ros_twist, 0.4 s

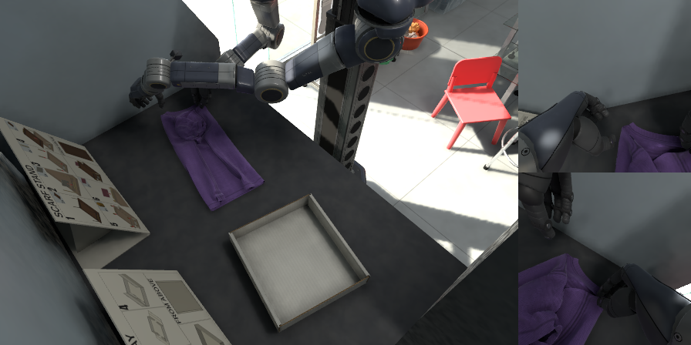R 336 -259 782, 23 1 -97, 8 -100 0, 0, tips 15 40 124, 21 51 125, 4 52 125, -13 47 122, -28 49 109. L 477 -292 862, -14 -8 -99, -33 94 -3, 36, tips 15 -21 124, 21 -72 125, 4 -73 125, -13 -73 122, -28 -75 109. Base. Camera 772 646 1738, -34 -47 -82, -77 64 -4

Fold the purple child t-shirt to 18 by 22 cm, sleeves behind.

right_twist: {linear: {x: -0.001, y: 0.003, z: 0.017}, angular: {x: 0.02, y: -0.07, z: 0.45}}
right_gripper: {position: 0.000}
right_thumb: {thumb_x: -0.007, thumb_y: -0.043, thumb_z: 0.029}
right_index: {index_x: 0.002, index_y: 0.023, index_z: 0.013}
right_middle: {middle_x: -0.002, middle_y: 0.014, middle_z: 0.008}
right_ring: {ring_x: 0.000, ring_y: 0.000, ring_z: 0.000}
right_little: {little_x: 0.000, little_y: 0.000, little_z: 0.000}
left_twist: {linear: {x: -0.013, y: -0.008, z: -0.054}, angular: {x: 0.06, y: -0.10, z: -0.10}}
left_gripper: {position: 0.036}
left_thumb: {thumb_x: 0.000, thumb_y: 0.000, thumb_z: 0.000}
left_index: {index_x: 0.000, index_y: 0.000, index_z: 0.000}
left_middle: {middle_x: 0.000, middle_y: 0.000, middle_z: 0.000}
left_ring: {ring_x: 0.000, ring_y: 0.000, ring_z: 0.000}
left_little: {little_x: 0.000, little_y: 0.000, little_z: 0.000}
cmd_vel: {linear: {x: 0.000, y: 0.000}, angular: {z: 0.000}}
